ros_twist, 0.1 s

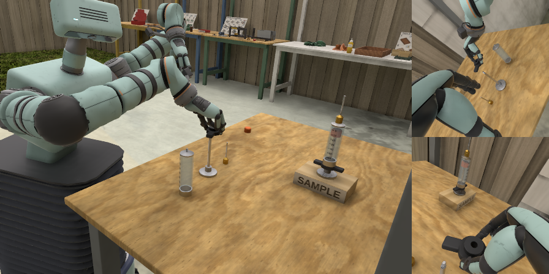R 591 -59 161, 13 43 -89, 96 -29 0, 22, tips 14 13 105, 12 58 105, 5 38 52. L 415 130 255, 0 0 -100, -72 70 0, 81, tips 13 10 103, 18 -89 104, 3 -90 105. Base. Camera 769 -837 480, -23 89 -39, 96 27 5

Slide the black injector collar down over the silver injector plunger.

right_twist: {linear: {x: -0.042, y: 0.072, z: -0.047}, angular: {x: 0.00, y: 0.02, z: -0.10}}
right_gripper: {position: 0.007}
right_thumb: {thumb_x: 0.000, thumb_y: 0.000, thumb_z: 0.000}
right_index: {index_x: 0.000, index_y: 0.000, index_z: 0.000}
right_middle: {middle_x: 0.000, middle_y: 0.000, middle_z: 0.000}
left_twist: {linear: {x: 0.000, y: 0.004, z: 0.000}, angular: {x: 0.00, y: 0.00, z: 0.00}}
left_gripper: {position: 0.081}
left_thumb: {thumb_x: 0.000, thumb_y: 0.000, thumb_z: 0.000}
left_index: {index_x: 0.000, index_y: 0.000, index_z: 0.000}
left_middle: {middle_x: 0.000, middle_y: 0.000, middle_z: 0.000}
cmd_vel: {linear: {x: 0.000, y: 0.000}, angular: {z: 0.00}}
